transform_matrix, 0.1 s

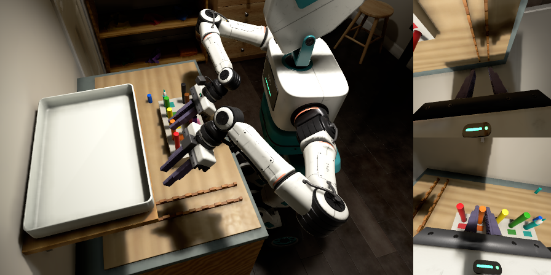R 489 75 145, 77 17 -62, 22 -98 -1, 19. L 495 329 203, 67 15 -73, -22 98 0, 39. Base. Camera 403 792 929, -3 -64 -77, -100 4 0
right matrix: 0.605 0.218 0.766 0.489 0.130 -0.976 0.174 0.075 0.785 -0.006 -0.619 0.145; gripper: 0.019
left matrix: -0.713 -0.219 0.666 0.495 -0.158 0.976 0.152 0.329 -0.683 0.003 -0.731 0.203; gripper: 0.039
base: 0.000 0.000 0.000

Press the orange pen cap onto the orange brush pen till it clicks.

right matrix: 0.630 0.219 0.746 0.489 0.141 -0.976 0.167 0.074 0.764 0.000 -0.645 0.138; gripper: 0.000
left matrix: -0.715 -0.219 0.664 0.496 -0.158 0.976 0.152 0.329 -0.681 0.003 -0.732 0.202
